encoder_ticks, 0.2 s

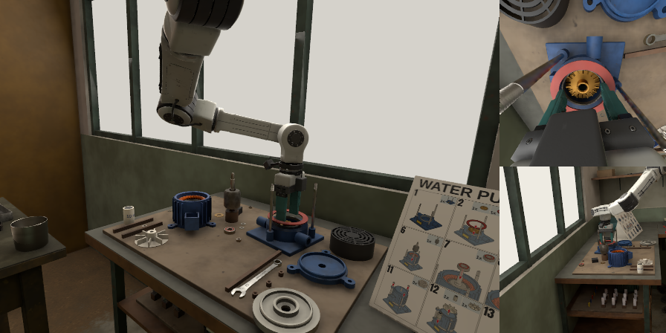R joints -83 63 111 106 -58 -80 41, 663 123 86, 0 0 -100, -95 -30 0, 66. Torso joints 568. Base. Camera 114 -444 378, 57 80 -20, 82 -58 4
1108,2764,3307,3253,1389,1139,2514,66,568,0,0,2048

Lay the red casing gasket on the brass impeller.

1109,2762,3308,3251,1390,1141,2515,67,568,0,0,2048
